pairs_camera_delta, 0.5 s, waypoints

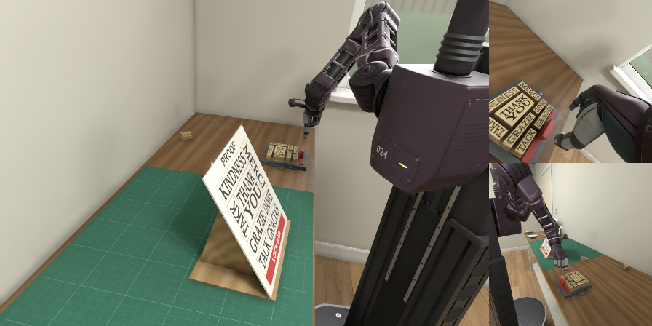R 222 -113 1148, -7 87 49, 18 -47 86, 32, tips 13 9 104, 12 70 105, 5 37 62, -8 34 55, -18 33 50. Base. Camera 1363, 7 -87 -48

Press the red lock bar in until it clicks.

done
